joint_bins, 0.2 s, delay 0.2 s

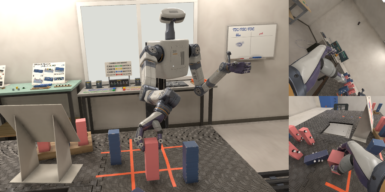R joints 42 33 7 55 -25 -76 112, 617 -703 152, 52 -34 -79, -54 -84 0, 42, tips 15 17 124, 21 74 126, 4 74 125, -12 75 122, -28 70 109. L joints 1 16 1 133 -130 38 -105, 507 131 361, 37 -92 16, -93 -38 -1, 96, tips 15 12 123, 21 -106 124, 4 -106 125, -13 -107 122, -28 -104 102. Torso joints 739. Base. Camera 1175 -1172 534, -75 61 -25, 64 77 -5

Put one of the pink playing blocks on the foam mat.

128 128 128 124 127 131 130 72 128 128 128 128 128 128 128 128 128 128 128 128 128 128 128 128 128 128 128 128 128 128 255 128 128 128 128 128 128 128 128 128 128 128 128 128 128 128 128 128 128 128
